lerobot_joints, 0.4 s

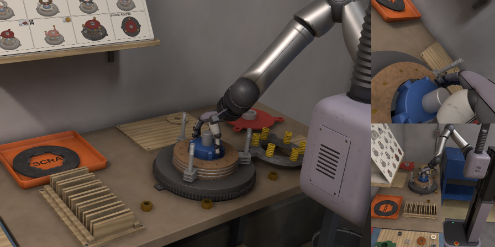R joints 136 12 36 121 -115 -43 117, 479 -11 92, 0 0 -100, 100 -2 0, 71, tips 11 -1 104, 20 82 105, 5 82 105, -9 36 47. Torso joints 780. Base. Camera -393 772 676, 71 -57 -41, -60 -80 8
{"j1.pos": 135.8, "j2.pos": 12.4, "j3.pos": 36.2, "j4.pos": 121.4, "j5.pos": -115.5, "j6.pos": -43.0, "j7.pos": 117.4, "grip.pos": 88, "thumb_x.pos": 11.2, "thumb_y.pos": -1.3, "thumb_z.pos": 104.3, "index_x.pos": 20.0, "index_y.pos": 81.7, "index_z.pos": 105.2, "middle_x.pos": 5.5, "middle_y.pos": 82.3, "middle_z.pos": 105.3, "ring_x.pos": -8.9, "ring_y.pos": 35.7, "ring_z.pos": 47.2, "t1.pos": 780.2, "forward.pos": 0.0, "left.pos": 0.0, "turn_left.pos": 0.0}

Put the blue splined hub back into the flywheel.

{"j1.pos": 135.8, "j2.pos": 12.4, "j3.pos": 36.2, "j4.pos": 121.6, "j5.pos": -115.6, "j6.pos": -43.2, "j7.pos": 117.5, "grip.pos": 70, "thumb_x.pos": 15.1, "thumb_y.pos": 46.7, "thumb_z.pos": 94.4, "index_x.pos": 18.3, "index_y.pos": 54.8, "index_z.pos": 104.2, "middle_x.pos": 5.2, "middle_y.pos": 57.8, "middle_z.pos": 101.9, "ring_x.pos": -9.0, "ring_y.pos": 35.8, "ring_z.pos": 47.2, "t1.pos": 780.4, "forward.pos": 0.0, "left.pos": 0.0, "turn_left.pos": 0.0}
